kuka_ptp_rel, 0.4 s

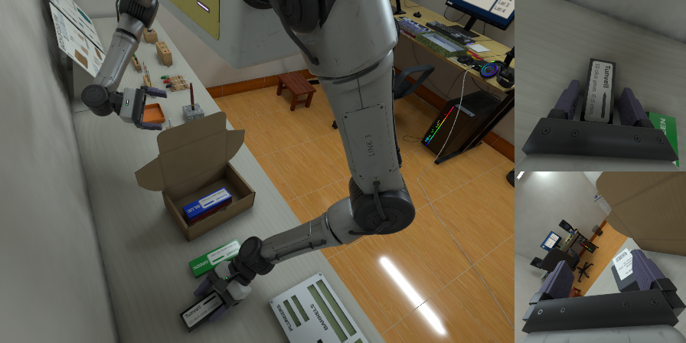R joints -9 45 -42 99 107 -100 94, 98 -220 993, -82 57 -9, 52 65 -56, 94. L joints -25 29 -36 79 90 32 126, 222 291 786, 82 3 -57, 4 -100 0, 63. Torso joints 605. Base. Camera 318 484 1539, -46 -48 -75, -80 58 12

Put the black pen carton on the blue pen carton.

L: PTP_REL {A1 -0.06, A2 0.04, A3 0.03, A4 0.07, A5 0.07, A6 -0.04, A7 -0.07}
L: GRIP(37.9)
